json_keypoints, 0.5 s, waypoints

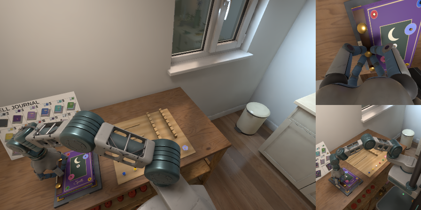R 453 494 82, 0 0 -100, -81 -59 0, 21, tips 0 -20 158, 20 0 158, 0 20 158, -20 0 157. Base. Camera 18 136 794, 69 -24 -69, -33 -94 0
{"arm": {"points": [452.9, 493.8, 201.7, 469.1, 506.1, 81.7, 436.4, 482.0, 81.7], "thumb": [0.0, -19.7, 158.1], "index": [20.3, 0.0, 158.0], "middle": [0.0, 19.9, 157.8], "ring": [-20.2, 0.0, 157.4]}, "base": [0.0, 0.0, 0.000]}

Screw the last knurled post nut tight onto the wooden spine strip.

{"arm": {"points": [452.5, 493.5, 201.4, 460.8, 501.0, 81.4, 443.8, 486.5, 81.4], "thumb": [0.0, -12.6, 155.7], "index": [9.5, 0.0, 153.5], "middle": [0.0, 10.1, 154.1], "ring": [-11.5, 0.0, 154.0]}}
